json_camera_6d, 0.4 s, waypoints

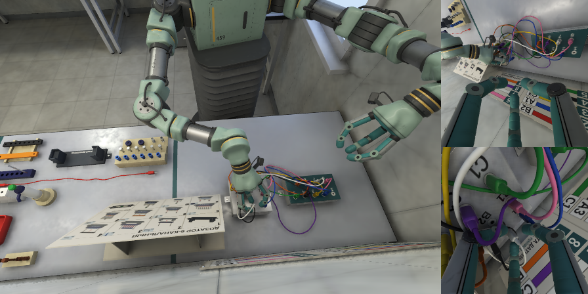R 113 192 663, 31 85 43, 28 35 -89, 29, tips 0 -22 146, 20 11 146, -20 11 147. L 332 6 508, -55 60 59, 71 -3 70, 27, tips 0 21 146, 19 -11 147, -19 -11 146. Base. Camera 777, 0 -45 -89
{"right": {"position": [0.113, 0.192, 0.663], "rotation": [0.907, -0.401, 0.128, 0.282, 0.354, -0.892], "gripper": 0.029, "thumb": [0.000, -0.022, 0.146], "index": [0.020, 0.011, 0.146], "middle": [-0.020, 0.011, 0.147]}, "left": {"position": [0.332, 0.006, 0.508], "rotation": [-0.438, -0.800, 0.410, 0.714, -0.033, 0.699], "gripper": 0.027, "thumb": [0.000, 0.021, 0.146], "index": [0.019, -0.011, 0.147], "middle": [-0.019, -0.011, 0.146]}, "base": [0.000, 0.000, 0.000]}

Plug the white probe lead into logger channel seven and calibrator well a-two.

{"right": {"position": [0.114, 0.192, 0.664], "rotation": [0.904, -0.403, 0.144, 0.293, 0.338, -0.894], "gripper": 0.039, "thumb": [0.000, -0.029, 0.147], "index": [0.024, 0.014, 0.147], "middle": [-0.022, 0.013, 0.146]}, "left": {"position": [0.332, 0.007, 0.508], "rotation": [-0.438, -0.800, 0.410, 0.714, -0.033, 0.699], "gripper": 0.028, "thumb": [0.000, 0.022, 0.146], "index": [0.019, -0.012, 0.147], "middle": [-0.019, -0.011, 0.146]}, "base": [0.000, 0.000, 0.000]}
